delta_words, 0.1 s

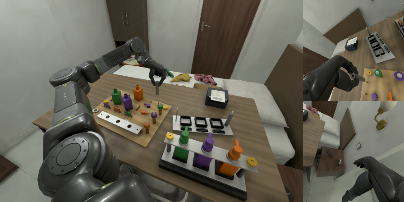R 482 203 -150, 0 100 0, 81 0 59, 96, tips 15 -12 123, 21 106 124, 4 106 125, -13 107 122, -28 104 102. L 23 356 602, 0 100 1, -99 1 -15, 9, tips 15 -30 124, 24 -54 125, 6 -54 125, -10 -42 56, -22 -42 51. Base. Head 54 37. Camera 1394, -2 62 78, 100 3 0

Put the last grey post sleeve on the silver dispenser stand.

L right 35 up 18 near 42 tipnear 1 cw 2 close 9t500489497i499506498m500503498r500500500l500500500 B500500500
